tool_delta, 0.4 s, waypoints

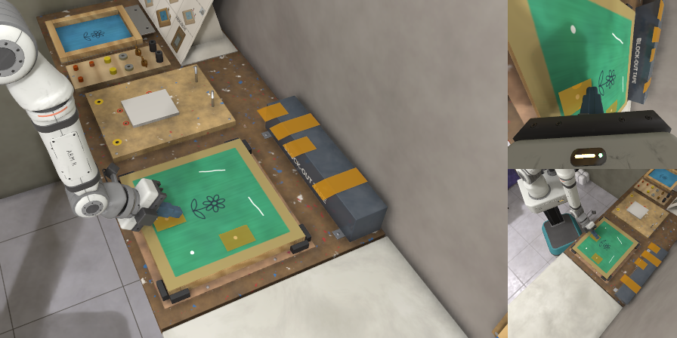R -148 943 730, 67 66 34, 59 -75 30, 0. Base. Camera 990, 2 74 68, 100 -3 0

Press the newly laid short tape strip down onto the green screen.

R499466468503500500501 B500500500
